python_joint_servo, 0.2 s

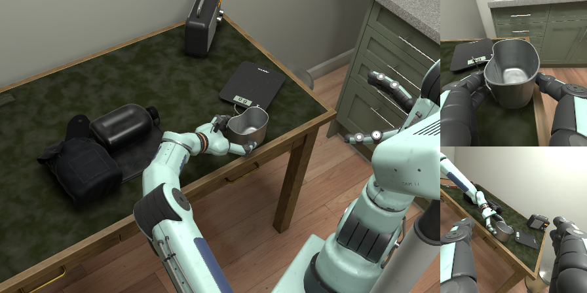R joints 88 -13 -23 138 18 124 -126, 220 -490 325, 98 13 -16, 18 -91 37, 152, tips 0 -92 177, 15 90 178, -15 90 178. L joints -24 80 20 63 32 44 -32, 535 -438 51, -22 -88 -42, -97 25 0, 74, tips 0 52 176, 15 -44 178, -15 -46 178. Torso joints 394. Camera 21 536 1265, 33 -56 -76, -82 -57 6
right.servo_j([1.536, -0.226, -0.409, 2.409, 0.322, 2.172, -2.199])
right.gripper.move(0.152)
right.move_thumb(0.000, -0.092, 0.177)
right.move_index(0.015, 0.090, 0.178)
right.move_middle(-0.015, 0.090, 0.178)
left.servo_j([-0.419, 1.404, 0.357, 1.103, 0.557, 0.770, -0.554])
left.gripper.move(0.074)
left.move_thumb(0.000, 0.052, 0.176)
left.move_index(0.015, -0.044, 0.178)
left.move_middle(-0.015, -0.046, 0.178)
torso.move(0.394)

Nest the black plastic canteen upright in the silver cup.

right.servo_j([1.531, -0.239, -0.363, 2.415, 0.368, 2.126, -2.157])
left.servo_j([-0.414, 1.392, 0.364, 1.125, 0.576, 0.739, -0.550])
left.gripper.move(0.060)
left.move_thumb(0.000, 0.025, 0.172)
left.move_index(0.015, -0.024, 0.175)
left.move_middle(-0.015, -0.024, 0.175)
